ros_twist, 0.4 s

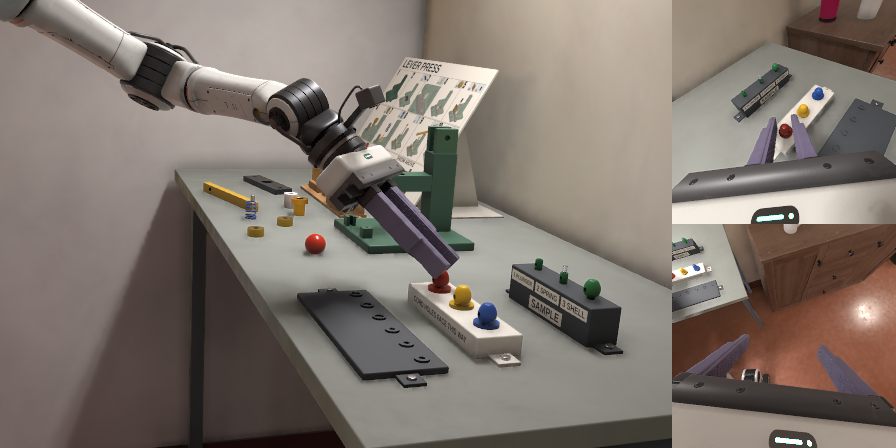R 284 -359 319, 43 -3 -90, -16 -99 -4, 128. L 649 154 60, 71 -32 -63, -42 -91 0, 27. Base. Camera 530 -786 325, -1 97 -24, 100 2 6

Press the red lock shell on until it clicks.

right_twist: {linear: {x: 0.000, y: 0.000, z: 0.000}, angular: {x: 0.00, y: 0.00, z: 0.00}}
right_gripper: {position: 0.128}
left_twist: {linear: {x: -0.002, y: 0.002, z: 0.018}, angular: {x: 0.00, y: 0.00, z: 0.00}}
left_gripper: {position: 0.015}
cmd_vel: {linear: {x: 0.000, y: 0.000}, angular: {z: 0.000}}
